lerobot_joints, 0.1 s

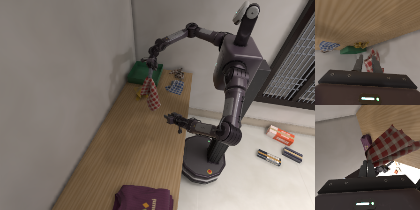R joints 93 32 -105 77 -25 44 -10, 586 32 452, -6 86 -50, -21 -50 -84, 2. L joints 10 69 -68 110 13 2 33, 421 163 208, 64 -61 -47, 75 63 19, 26. Torso joints 937. Base. Camera 347 992 1145, 13 -70 -70, -98 -20 2
{"right_j1.pos": 93.1, "right_j2.pos": 32.1, "right_j3.pos": -105.3, "right_j4.pos": 77.4, "right_j5.pos": -24.6, "right_j6.pos": 43.6, "right_j7.pos": -9.8, "right_grip.pos": 2, "left_j1.pos": 10.0, "left_j2.pos": 68.6, "left_j3.pos": -68.3, "left_j4.pos": 109.6, "left_j5.pos": 13.2, "left_j6.pos": 2.0, "left_j7.pos": 32.9, "left_grip.pos": 23, "t1.pos": 936.9, "forward.pos": 0.0, "left.pos": 0.0, "turn_left.pos": 0.0}

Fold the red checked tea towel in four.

{"right_j1.pos": 94.6, "right_j2.pos": 31.4, "right_j3.pos": -107.5, "right_j4.pos": 76.6, "right_j5.pos": -25.7, "right_j6.pos": 50.2, "right_j7.pos": -13.9, "right_grip.pos": 0, "left_j1.pos": 11.1, "left_j2.pos": 63.5, "left_j3.pos": -67.9, "left_j4.pos": 103.5, "left_j5.pos": 11.1, "left_j6.pos": 8.5, "left_j7.pos": 36.2, "left_grip.pos": 23, "t1.pos": 936.9, "forward.pos": 0.1, "left.pos": 0.0, "turn_left.pos": 0.0}
